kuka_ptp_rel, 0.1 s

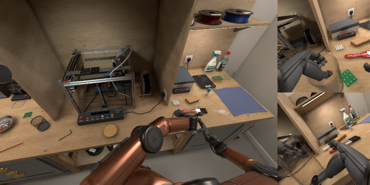R joints 91 87 42 70 48 52 -70, 418 -457 108, 57 82 -12, 82 -57 0, 81, tips 12 -31 89, 18 110 89, 3 111 91, -10 111 88. L joints -43 106 32 39 72 -55 -43, 466 -384 154, 17 -44 -88, -93 -38 1, 26, tips 13 -20 105, 18 -58 105, 3 -59 105, -10 -58 102. Torso joints 231. Camera 60 -14 871, 69 -11 -72, -16 -99 0

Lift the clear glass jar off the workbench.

L: PTP_REL {A1 0.74, A2 -2.36, A3 -0.18, A4 3.65, A5 -0.25, A6 -0.83, A7 1.29}
L: GRIP(71.4)
L: SET_thumb({thumb_x 0.0, thumb_y 11.8, thumb_z 0.0})
L: SET_index({index_x 0.0, index_y -11.0, index_z 0.1})
L: SET_middle({middle_x 0.0, middle_y -11.0, middle_z 1.1})
L: SET_ring({ring_x 0.0, ring_y -13.9, ring_z -0.5})
